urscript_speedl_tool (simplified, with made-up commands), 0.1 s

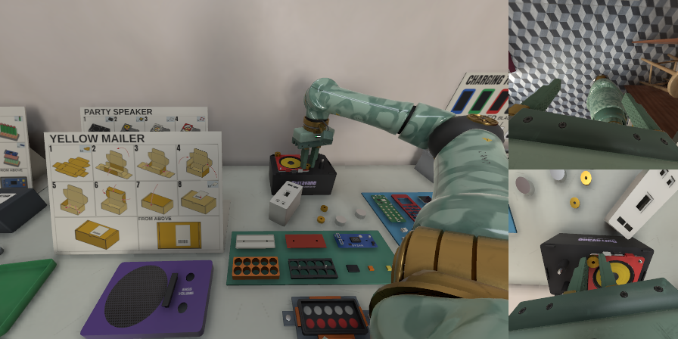R 173 325 513, 0 100 0, -96 0 -29, 20. L -424 302 -339, 0 100 1, 20 -1 98, 110. Base. Head -44 34. Camera 1260, 0 56 83, 100 0 0

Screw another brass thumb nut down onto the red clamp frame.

right: speedl(in_tool([0.000, 0.000, 0.000, 0.00, -0.01, 2.28]), a=5)
right: rq_move(223)
left: speedl(in_tool([0.000, 0.000, 0.000, 0.00, 0.00, 0.00]), a=5)
left: rq_move(0)
set_base([0.000, 0.000, 0.00])
set_head([0.00, 0.00])
